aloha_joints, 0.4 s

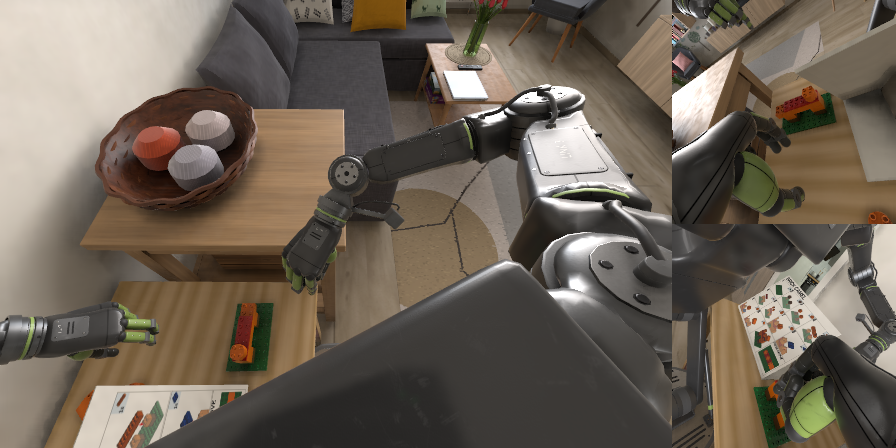R joints 75 50 -103 118 129 -49 -79, 254 -60 928, -21 26 -94, -48 82 33, 0, tips 21 44 80, 17 48 125, 6 43 74, -10 40 67, -22 39 60. L joints 38 77 -63 109 110 -58 -78, 323 290 868, -1 0 -100, 5 100 0, 52, tips 15 -13 124, 24 -80 125, 6 -80 125, -10 -40 66, -22 -39 60. Torso joints 470. Base. Head -26 58. Camera 84 -29 1424, 48 -23 -85, -44 -90 0
[0.658, 1.350, -1.092, 1.907, 1.928, -1.005, -1.360, 0.54, 0.015, -0.013, 0.124, 0.024, -0.080, 0.125, 0.006, -0.080, 0.125, -0.010, -0.040, 0.066, -0.022, -0.039, 0.060, 1.314, 0.866, -1.797, 2.054, 2.243, -0.850, -1.379, 0.00, 0.021, 0.044, 0.080, 0.017, 0.048, 0.125, 0.006, 0.043, 0.074, -0.010, 0.040, 0.067, -0.022, 0.039, 0.060, 0.470, 0.000, 0.000, 0.000, -0.452, 1.009]

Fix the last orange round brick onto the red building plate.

[0.589, 1.305, -1.117, 1.702, 1.961, -1.174, -1.814, 0.54, 0.015, -0.013, 0.124, 0.023, -0.080, 0.125, 0.006, -0.080, 0.125, -0.010, -0.040, 0.066, -0.022, -0.039, 0.060, 1.314, 0.866, -1.797, 2.054, 2.243, -0.850, -1.379, 0.00, 0.021, 0.044, 0.081, 0.017, 0.047, 0.125, 0.006, 0.043, 0.074, -0.010, 0.040, 0.066, -0.022, 0.039, 0.060, 0.470, 0.000, 0.000, -0.001, -0.452, 1.009]
